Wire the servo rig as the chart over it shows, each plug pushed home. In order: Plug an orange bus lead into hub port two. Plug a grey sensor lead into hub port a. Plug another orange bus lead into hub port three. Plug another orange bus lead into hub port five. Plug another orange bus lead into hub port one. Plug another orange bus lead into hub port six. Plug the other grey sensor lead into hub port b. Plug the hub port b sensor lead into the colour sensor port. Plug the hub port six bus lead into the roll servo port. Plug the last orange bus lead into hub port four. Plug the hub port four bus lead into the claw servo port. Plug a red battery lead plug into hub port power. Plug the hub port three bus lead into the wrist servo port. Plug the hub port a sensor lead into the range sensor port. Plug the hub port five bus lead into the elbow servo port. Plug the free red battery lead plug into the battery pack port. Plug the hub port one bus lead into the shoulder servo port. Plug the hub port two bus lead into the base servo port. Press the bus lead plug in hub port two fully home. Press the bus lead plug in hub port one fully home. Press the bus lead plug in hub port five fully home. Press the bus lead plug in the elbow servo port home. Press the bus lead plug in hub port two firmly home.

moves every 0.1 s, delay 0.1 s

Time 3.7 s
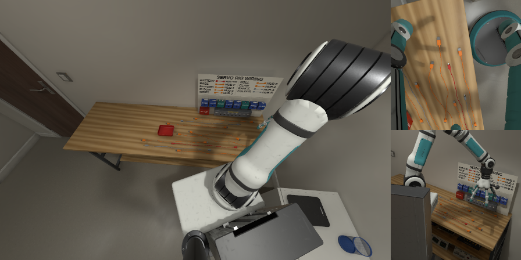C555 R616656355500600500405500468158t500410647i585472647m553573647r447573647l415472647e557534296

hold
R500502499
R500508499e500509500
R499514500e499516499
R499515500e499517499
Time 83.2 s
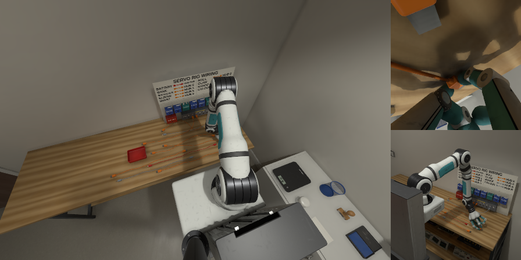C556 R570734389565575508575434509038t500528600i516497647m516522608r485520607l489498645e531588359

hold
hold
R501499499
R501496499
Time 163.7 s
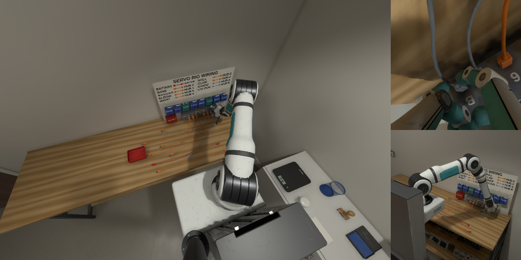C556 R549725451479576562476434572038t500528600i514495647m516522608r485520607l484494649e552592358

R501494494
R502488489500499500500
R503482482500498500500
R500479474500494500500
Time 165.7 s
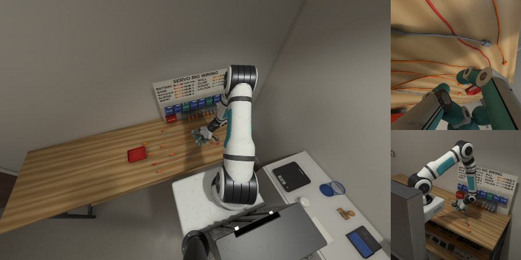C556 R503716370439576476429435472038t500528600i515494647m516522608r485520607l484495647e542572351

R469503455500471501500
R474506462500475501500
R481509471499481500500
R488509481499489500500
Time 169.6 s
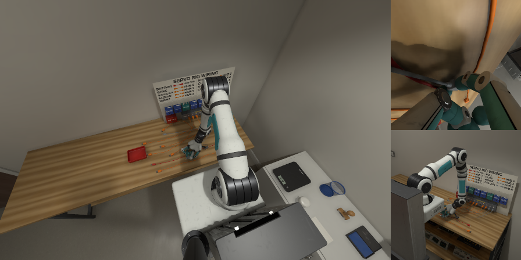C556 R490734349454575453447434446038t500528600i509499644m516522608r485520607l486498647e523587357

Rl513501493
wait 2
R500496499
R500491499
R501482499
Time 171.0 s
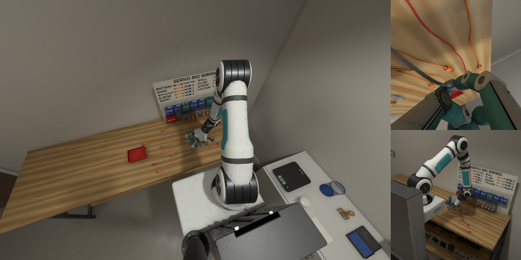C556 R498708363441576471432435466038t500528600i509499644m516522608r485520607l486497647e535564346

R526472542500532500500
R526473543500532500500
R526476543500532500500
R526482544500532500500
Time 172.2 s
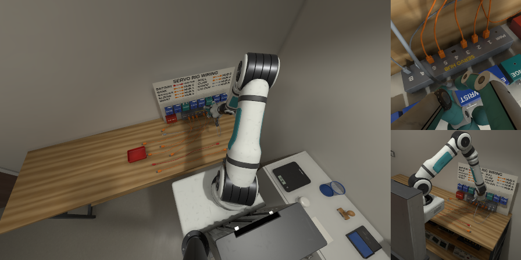C556 R531693425462575554457434562038t500528600i509499644m516522608r485520607l486497647e547558340

R508511537500517499500
R501511529501510499500
R497509521501504499500
R497506512
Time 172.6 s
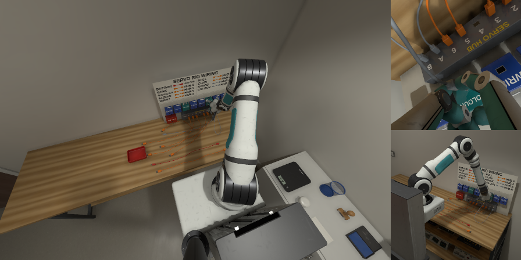C556 R536698441478576561475435571038t500528600i509499644m516522608r485520607l486497647e545565346

R498502507
R499501502
hold
hold
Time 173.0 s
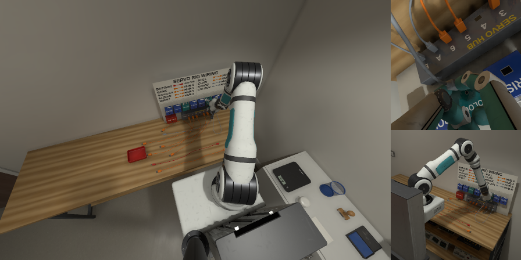C556 R535700445478576562475435571038t500528600i509499644m516522608r485520607l486497647e544568349

hold
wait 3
R500499498
hold
hold
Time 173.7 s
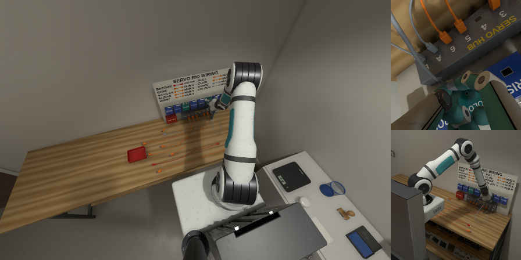C556 R535700445479576562475435571038t500528600i509499644m516522608r485520607l486497647e544568349

hold
R500497500
R500496500
R499494501500501501500
R499494501
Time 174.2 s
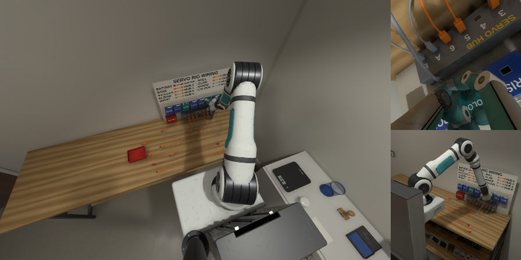C556 R535699445479576562475434571038t500528600i509499644m516522608r485520607l486497647e544568348

R499494503
R498495504
R498496504
R498498504
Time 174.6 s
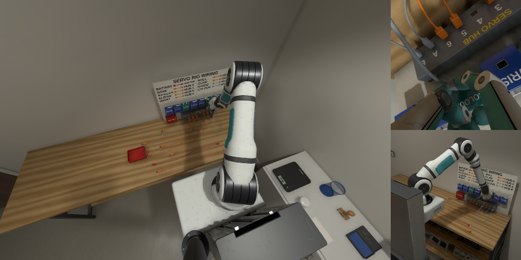C556 R535697447478575562476434572038t500528600i509499644m516522608r485520607l486497647e543567348

R499499503
R499499502
hold
R499499500
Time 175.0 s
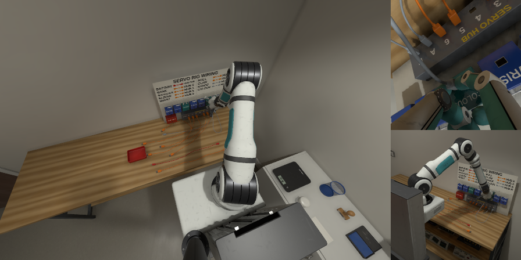C556 R534697448478576562476434572038t500528600i509498644m516522608r485520607l486496647e543568348

hold
hold
hold
R499499501
R499498503
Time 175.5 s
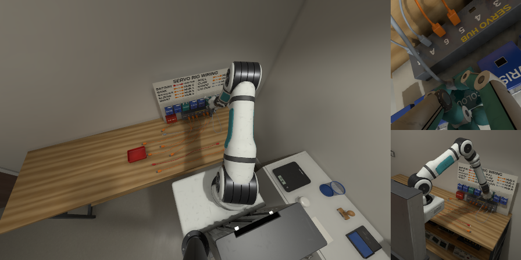C556 R534697448479576562476434572038t500528600i509498644m516522608r485520607l487496647e543568349

R498498504
R498498504
hold
R499498502
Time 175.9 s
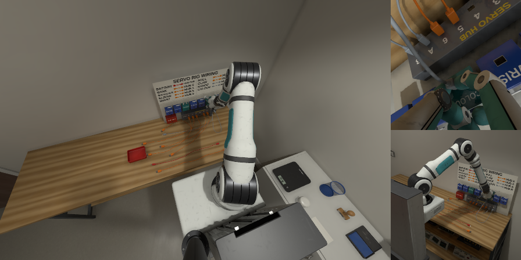C556 R534697450479576562476435572038t500528600i509497644m516522608r485520607l486495647e542568349

hold
hold
Ri506498500l495498500
Rl494498500
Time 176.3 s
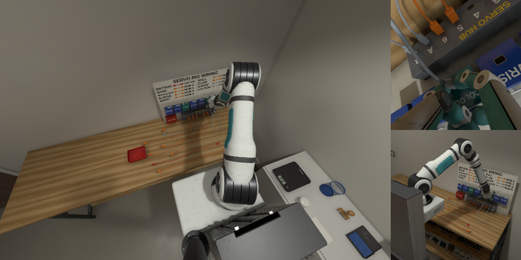C555 R533697450479576562476435572038t500528600i509497644m516522608r485520607l486494647e542569349

hold
Ri506499500l495499500
Ri504499501l498500500
Ri501500502l500501500
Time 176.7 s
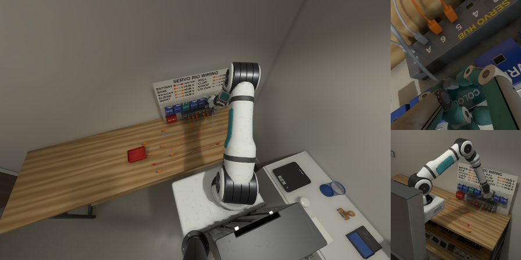C556 R533697450478575562476434572038t500528600i516495644m516522608r485520607l480492647e542569349

Ri498501501
Ri498501501l501501500
Ri499501501
Ri500500501
Ri500500501
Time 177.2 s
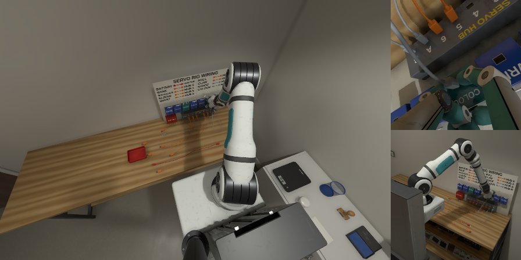C556 R533697450478575562476434572038t500528600i516495646m516522608r485520607l481493647e542569349

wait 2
R501499496
R503500493
R504500491
R504501490
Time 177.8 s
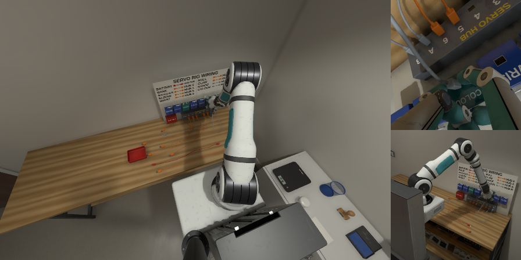C556 R534697448478575562476434572038t500528600i516495647m516522608r485520607l481493647e543568348

R504501491
R503501493
R502500495
hold
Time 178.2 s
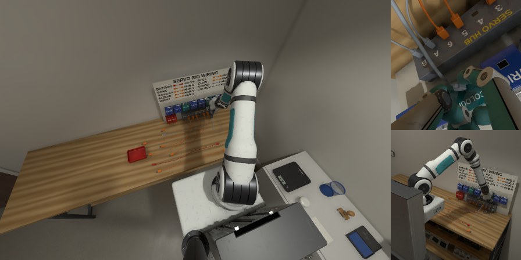C556 R535698446478575562476434571038t500528600i516495647m516522608r485520607l481493647e544567348

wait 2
Ri494502500l506502500
hold
Ri494502499l506502500
Ri495501499l506502500
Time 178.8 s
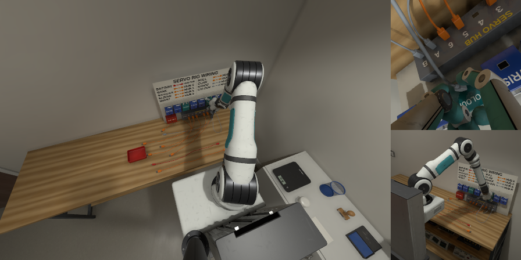C556 R536698445478575562476434572038t500528600i512496647m516522608r485520607l484494647e544567348

Rl506502499
Rl505502499
Ri498501500
Ri497502500l505503499
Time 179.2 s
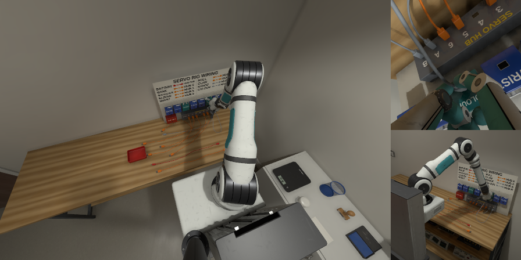C556 R536698445478575562476434572038t500528600i509497647m516522608r485520607l490496647e544567348

Ri496502499l506503499
Ri495502498
Ri494502496l508503497
Ri495501496l508503495
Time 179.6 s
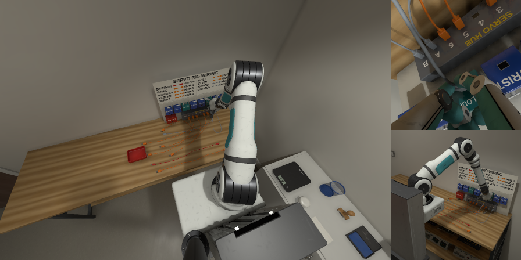C556 R536698445478576562476434572038t500528600i509498648m516522608r485520607l491497648e544567348

Ri496500497l505502496
R499499501
R499499502
R499498504
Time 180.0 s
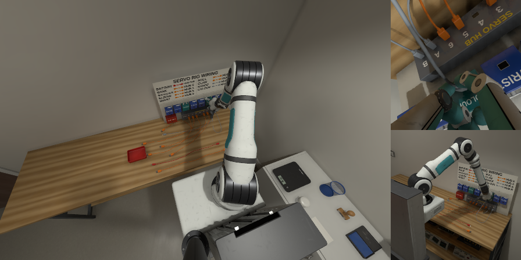C556 R535698445478576562476434572038t500528600i509497647m516522608r485520607l492497647e544567348

R498498505
R497498507501500499500
R496498509
R496498510i498504499l501504499
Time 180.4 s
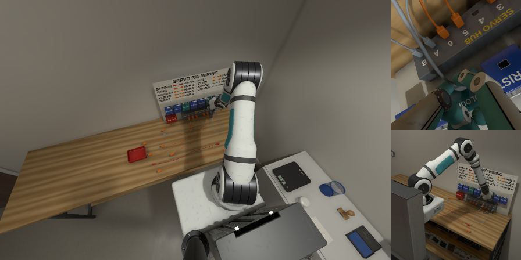C555 R535698447479576562475435572038t500528600i509494647m516522608r485520607l492494647e543568349

R496498510i497509498l502508498
R497499508i495512496l503511497
R497498508i494512496l505512496
Ri494512496l506512495
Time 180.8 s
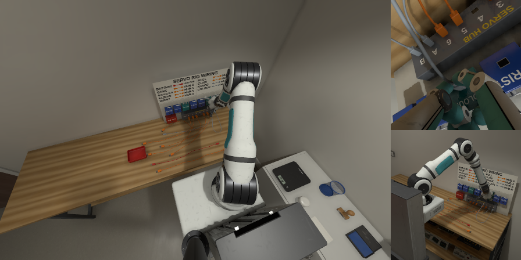C555 R534697449480576562475435572038t500528600i509494648m516522608r485520607l491494647e542568350

Ri493512495l508513494
hold
hold
R497498507
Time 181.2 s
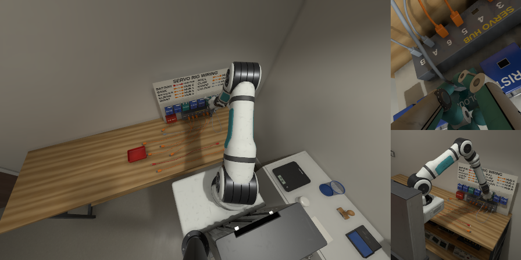C555 R534697449480576561475435572038t500528600i509495648m516522608r485520607l491496647e542568350

R498498505
R499498503
R499498501
R500498500
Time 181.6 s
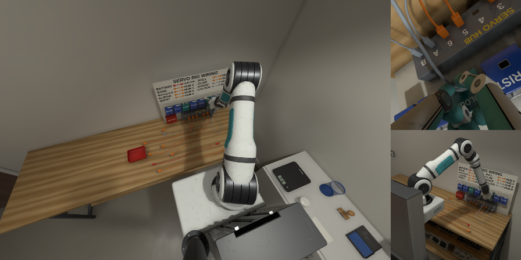C555 R535698447480576562475435572038t500528600i509498647m516522608r485520607l491498647e543568349

R500498499
Ri497497499l502496499
Ri496493498l503492499
Ri495491497l504491498
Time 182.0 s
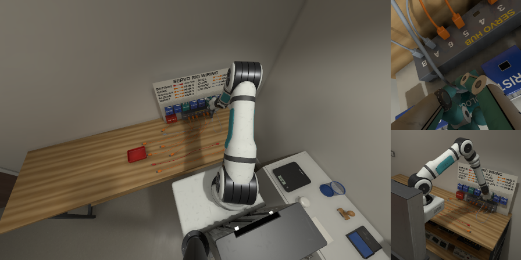C556 R535698447479576562475435572038t500528600i509498647m516522608r485520607l491499647e543568348

Ri494494497l506493497
Ri504493500l496492500
Ri505496500l495495500
Ri506500501l493500501
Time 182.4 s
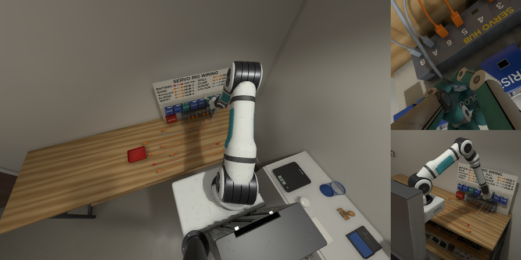C556 R535698447479575562475434571038t500528600i509490647m516522608r485520607l490489647e543568348

Ri507503501l493504501
Ri505504500l496505500
hold
Rl499502499
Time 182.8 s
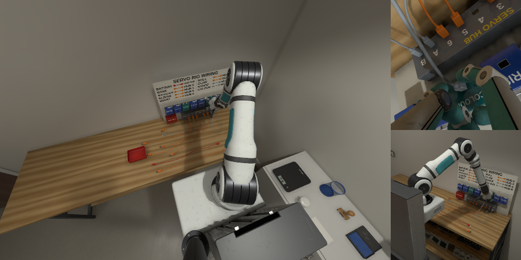C556 R535698447479575562475434571038t500528600i516493647m516522608r485520607l483493647e543568348

Ri500501500
Ri500501500
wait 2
R501495495
R502492491500499500500
R501489482500497500500
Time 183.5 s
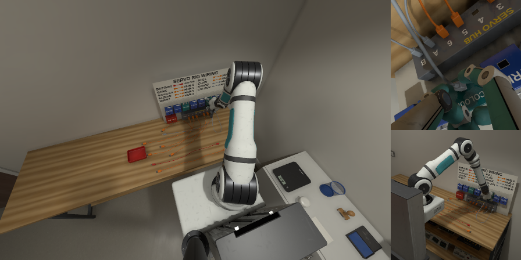C556 R535697446479575562475434571038t500528600i517494647m516522608r485520607l483494647e543567347

R497488474500494500500
R489492465500488500500
R480497459500482500500
R469505455499476501500
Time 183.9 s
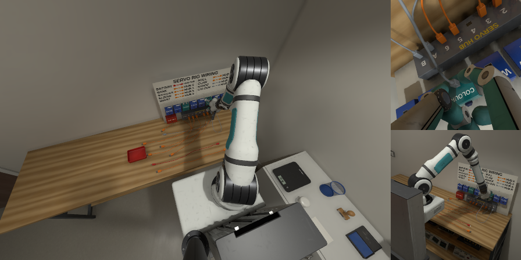C556 R533693436473575560468434568038t500528600i517494647m516522608r485520607l483494647e544561343

R461511453499472501500
R458515452500470500500
R457516453500469500500
R456516453499469500500
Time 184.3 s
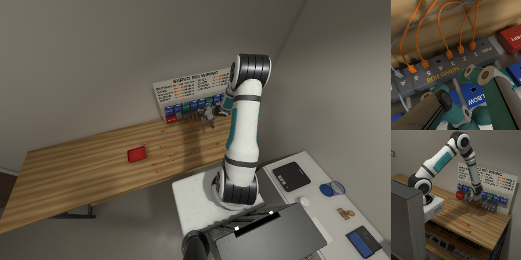C556 R517697417453575546445434552038t500528600i517494647m516522608r485520607l483494647e543559341

R456515453499469501500
R456515453500469501500
R456515453500469500500
R455515453499469500500
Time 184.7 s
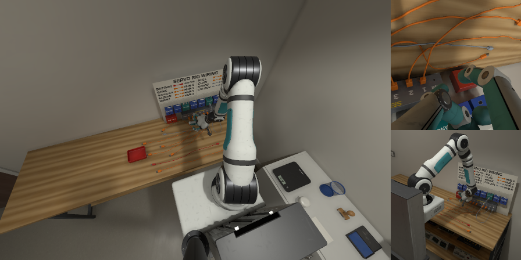C556 R498704397438576521428434523038t500528600i517494647m516522608r485520607l483494647e537562344

R455515453499469500500
R456515454500469501500
R457515455500469501500
R458515457499471500500
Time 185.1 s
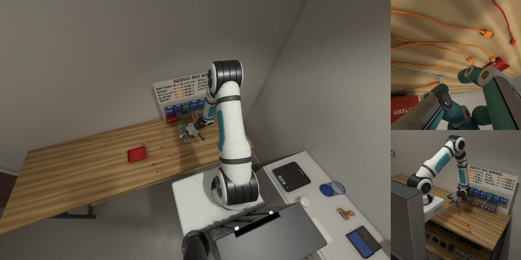C556 R479710376435576491425435489038t500528600i517494647m516522608r485520607l483494647e525567347

R462516460500474500500
R470517468500480500500
R479516477500485500500
R489512487500492501500
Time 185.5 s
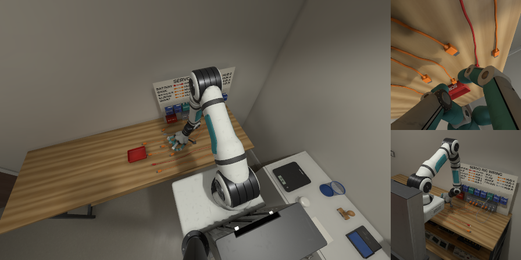C556 R463718359444576468434435462038t500528600i517494647m516522608r485520607l483494647e511574348

R496508494500497501500
R500504498500499500500
hold
hold
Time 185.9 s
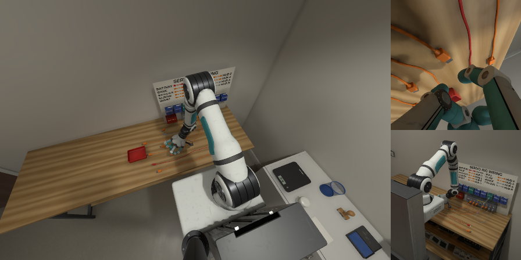C556 R460722355446576463438435457038t500528600i517494647m516522608r485520607l483494647e507578348

hold
hold
R501499500
R502499501
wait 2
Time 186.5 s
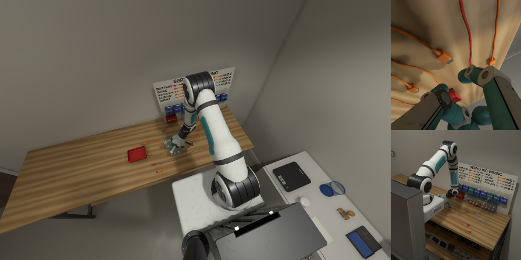C556 R460722356446576463437435457038t500528600i517494647m516522608r485520607l483494647e507578348

hold
R501502499
R500506499
R500510499500501501500
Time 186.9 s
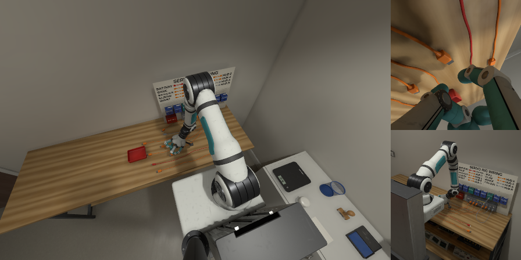C556 R460723356446576463437435457038t500528600i517494647m516522608r485520607l483494647e507578349

R500513499
R501516499
R501516499
R501513499
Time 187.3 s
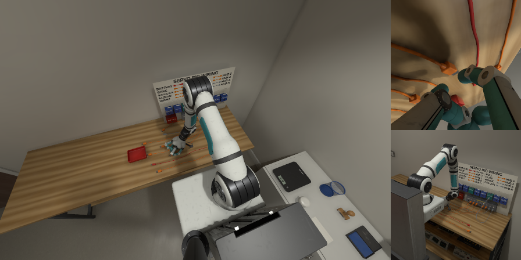C556 R460729356446575463438434458038t500528600i517494647m516522608r485520607l483494647e506583351

R501510499
R501506499
R502504499
hold
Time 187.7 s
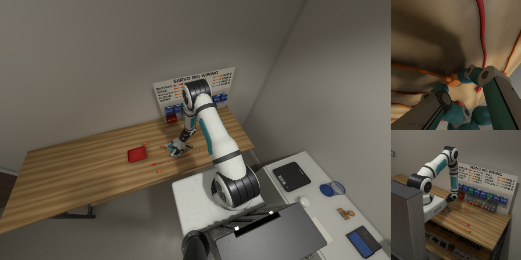C556 R460733355445575463438434458038t500528600i517494647m516522608r485520607l483494647e505588352

R501500500
Ri501499500
Ri501498500
Ri494501500l506501500
Ri490502497l508502498
hold
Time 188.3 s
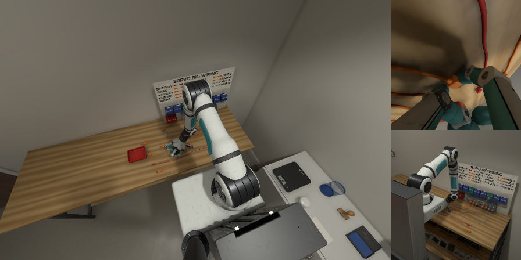C556 R460734356445575464438434458038t500528600i515496647m516522608r485520607l485495647e505588353

hold
Ri495500497l506501497
hold
hold
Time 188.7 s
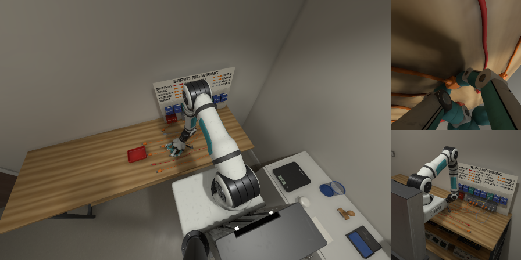C556 R460734356445575464438434458038t500528600i513496646m516522608r485520607l486496647e505588353

hold
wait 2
R501496499
R501491499
R501482499
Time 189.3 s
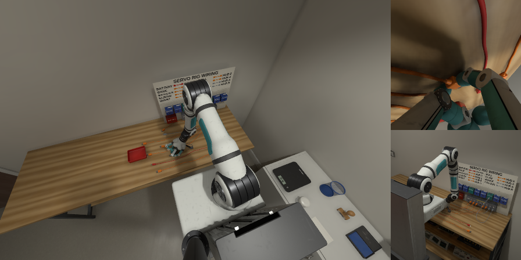C556 R460733355445575464437434458038t500528600i513496646m516522608r485520607l486496647e505588352

R502474500500501500500
R506466504499503500500
R512461508499506500500
R520460515500510500500
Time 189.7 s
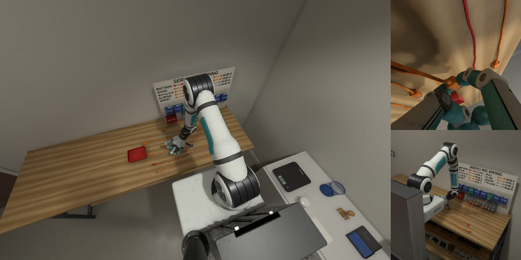C556 R461723356445576465436434459038t500528600i513496646m516522608r485520607l486496647e507579349

R528461522500514500500
R535464529500518500500
R539467533500521500500
R541468534500523500500
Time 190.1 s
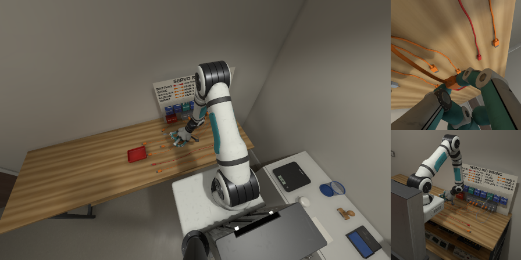C556 R471707366439576476429435473038t500528600i513496646m516522608r485520607l486496646e519565344

R542469534500523500500
R542470534500523500500
R541471535500523500500
R542473536500524500500
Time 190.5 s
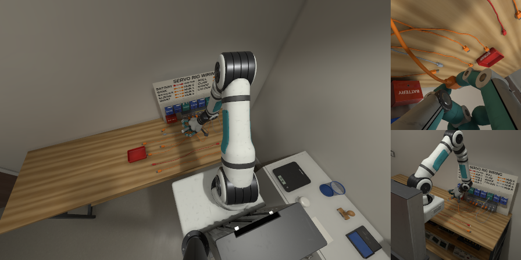C556 R488694381435576498424435498038t500528600i513496646m516522608r485520607l486496647e533555338

R543476536500524500500
R543483537500524500500
R543490538500524500500
R544498539500525500500
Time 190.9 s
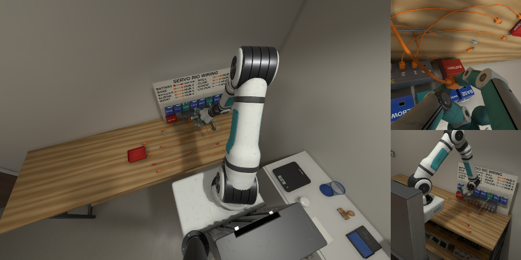C555 R506684398438575521429434525038t500528600i513496646m516522608r485520607l486496647e541550332

R545504540501525500500
R545509539501525499500
R544511539500524499500
R543513540500524500500
